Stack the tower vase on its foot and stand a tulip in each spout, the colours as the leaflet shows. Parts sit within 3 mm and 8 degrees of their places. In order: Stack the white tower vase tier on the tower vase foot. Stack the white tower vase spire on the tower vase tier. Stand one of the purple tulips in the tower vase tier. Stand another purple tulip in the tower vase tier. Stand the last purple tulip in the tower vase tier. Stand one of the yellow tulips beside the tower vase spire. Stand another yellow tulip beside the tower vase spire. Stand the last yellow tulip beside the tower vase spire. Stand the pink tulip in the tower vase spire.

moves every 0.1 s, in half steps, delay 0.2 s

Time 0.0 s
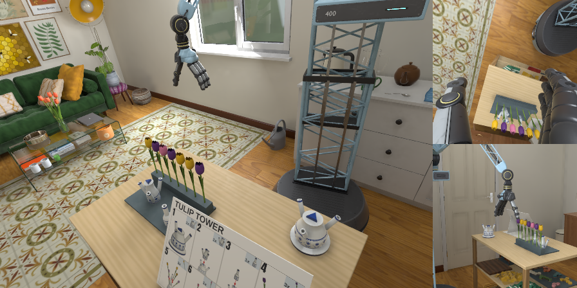C533 R456602554500600500590500456152t500408676i530590678m500590678r470590678e528443569

hold
B501500497
B502500488
B504500474
R501500504 B506500461
B508500450
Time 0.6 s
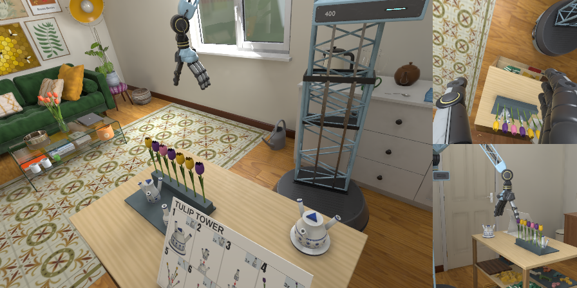C533 R456602559500600500588500453152t500408676i530590678m500590678r470590678e528443572

B510499441
B511499433
R501500503 B512499428
B512499426
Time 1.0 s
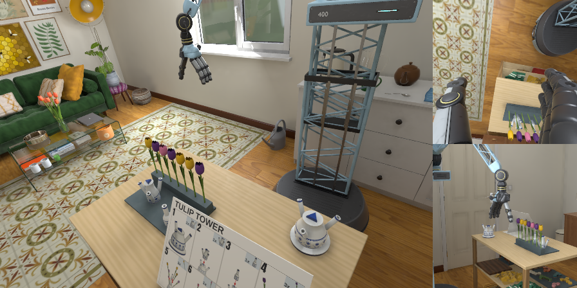C533 R460602586500600500580500439152t500408676i530590678m500590678r470590678e534443587

B512499425
B512499427
B512499431
B511499438
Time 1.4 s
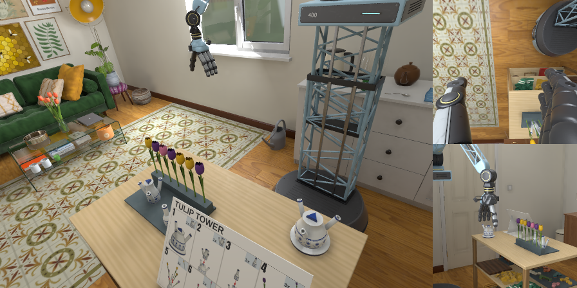C533 R472602619500600500565500424152t500408676i530590678m500590678r470590678e544443604

B509499447
R501498498 B507500458
R499498497 B505500470
B502500482
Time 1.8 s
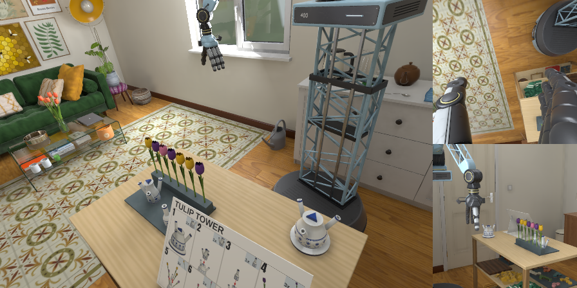C533 R485602640500600500552499415152t500408676i530590678m500590678r470590678e553443614

R499500497
R499500497
hold
hold
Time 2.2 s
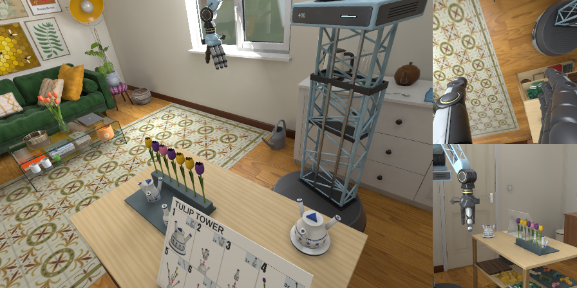C533 R487602644500600500549500413152t500408676i530590678m500590678r470590678e555443616

hold
hold
R500500500
R501506498e500506500
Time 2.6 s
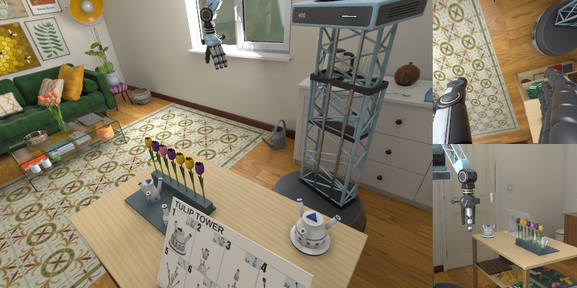C533 R487602644500600500549500413152t500408676i530590678m500590678r470590678e555443616

R501516498e500516500
R500524500e500524500
R500530500e500532500
R500538500e500538500
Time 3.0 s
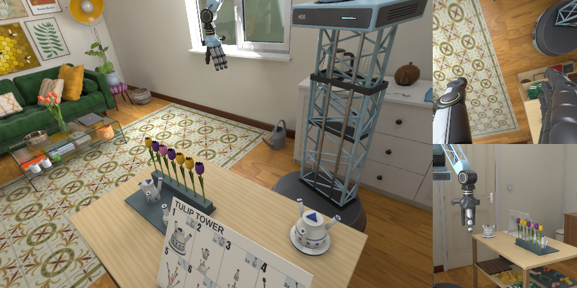C533 R487605644500600500549500413152t500408676i530590678m500590678r470590678e555446616

R501546498e499546502
R500552500e497550501
R500552500e497550501
R500546500e500544500
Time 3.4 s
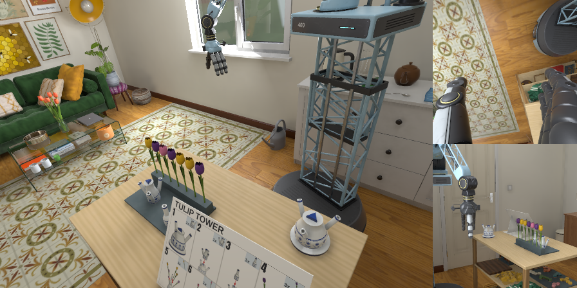C533 R487614644500600500549500413152t500408676i530590678m500590678r470590678e555455616

R501540498e500540500
R503540499e500540500
R500540500e500540500
R500538500e500540500
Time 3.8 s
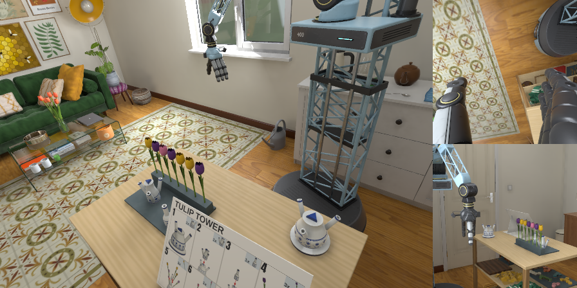C533 R487623644500600500549500413152t500408676i530590678m500590678r470590678e554464616

R500540500e500542500
R501542498e500542500
R501542498e500542500
R500540500e501540498
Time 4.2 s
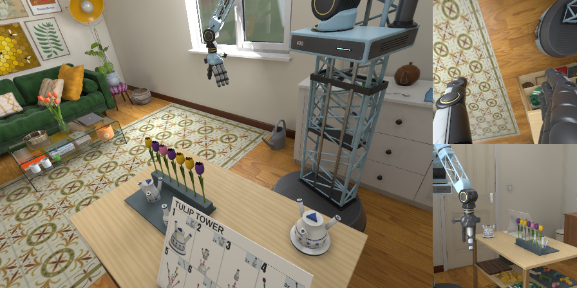C533 R487632644500600500549500413152t500408676i530590678m500590678r470590678e554473616

R500542500e500544500
R500542500e500544500
R500544500e500544500
R500544500e500544500
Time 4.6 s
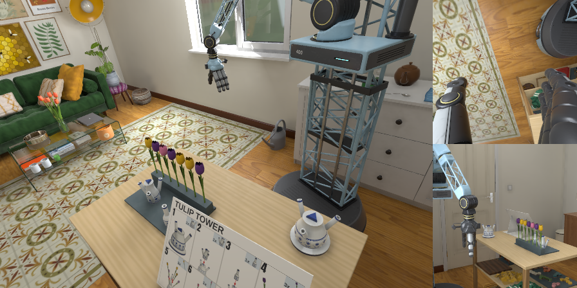C533 R487641644500600500549500413152t500408676i530590678m500590678r470590678e555482616

R501544498e500544500
R500542500e500542500
R500542500e500542500
R500540500e500540500
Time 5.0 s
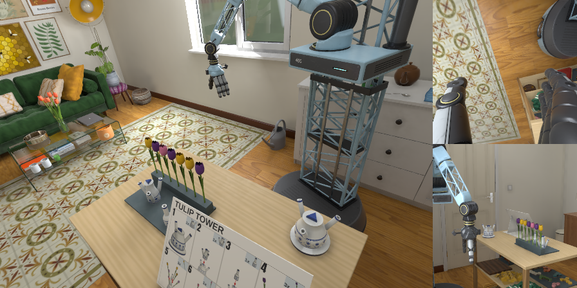C533 R487650644500600500549500413152t500408676i530590678m500590678r470590678e554491616

R501538498e500540500
R501538498e500540500
R500540500e500540500
R502542501e500540500
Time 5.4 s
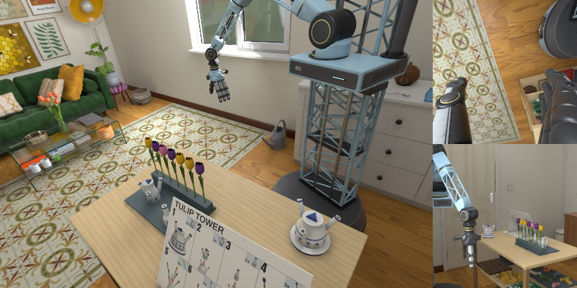C533 R487658644500600500549500413152t500408676i530590678m500590678r470590678e555499616

R500540500e500540500
R501538498e500540500
R500540500e500540500
R502540501e500540500
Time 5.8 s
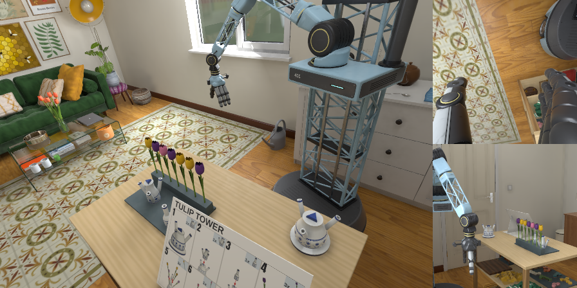C533 R487666644500600500549500413152t500408676i530590678m500590678r470590678e554507616

R500540500e500540500
R500536500e501538498
R500530500e503534497
R500522500e505526497
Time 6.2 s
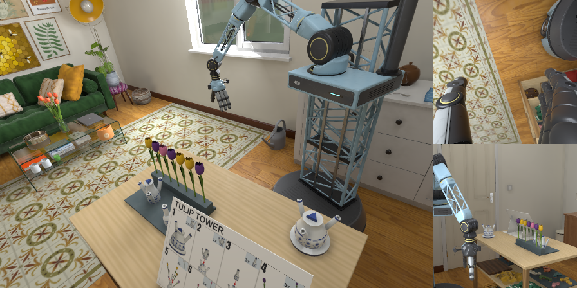C533 R487675644500600500549500413152t500408676i530590678m500590678r470590678e554516616

R500512500
hold
hold
hold
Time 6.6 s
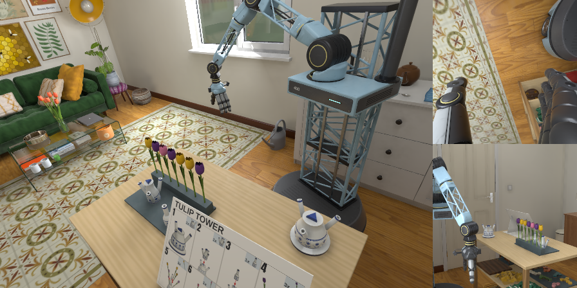C533 R487678644500600500549500413152t500408676i530590678m500590678r470590678e555519616

hold
Ri500501500r500501500
Ri500508497r500508497
Ri500517491r500517491
Ri500528483r500528483
hold
